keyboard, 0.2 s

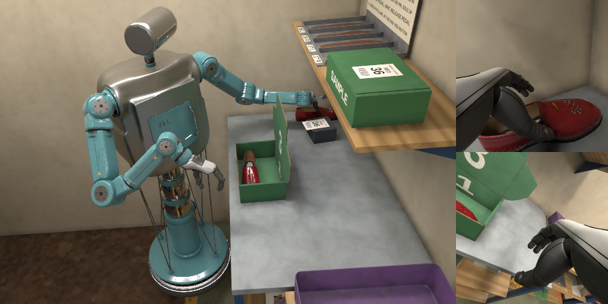R -134 857 962, 10 99 -3, 97 -11 -23, 51, tips 15 13 124, 21 80 125, 4 80 125. L 390 985 1673, 49 84 23, 10 21 -97, 79, tips 16 0 124, 21 -95 126, 4 -94 125. Base. Camera 1901, -5 60 80, 100 8 0

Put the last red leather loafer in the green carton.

R> x1 L> f21 s1 e1 x8 thumb -1 -5 0 index 0 2 0 middle 0 4 0
